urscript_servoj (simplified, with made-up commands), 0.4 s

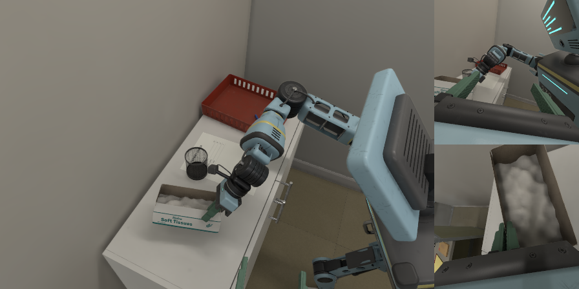R joints 130 34 -101 105 64 -55 92, 613 -70 132, 61 31 -73, -2 -91 -41, 4. L joints 83 36 -17 100 -48 81 -41, 461 153 328, -20 -98 -6, -98 20 -5, 110. Torso joints 399. Camera 581 369 978, 1 -65 -76, -100 -3 1
right: servoj([2.2703, 0.5870, -1.7543, 1.8307, 1.1255, -0.9546, 1.6103])
right: rq_move(246)
left: servoj([1.4403, 0.6268, -0.2880, 1.7424, -0.8401, 1.4080, -0.7181])
left: rq_move(0)
set_torso([0.399])

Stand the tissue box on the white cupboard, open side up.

right: servoj([2.2832, 0.3595, -1.8306, 1.6203, 1.2488, -1.1252, 1.4724])
right: rq_move(255)
left: servoj([1.4414, 0.6271, -0.2876, 1.7434, -0.8398, 1.4075, -0.7173])
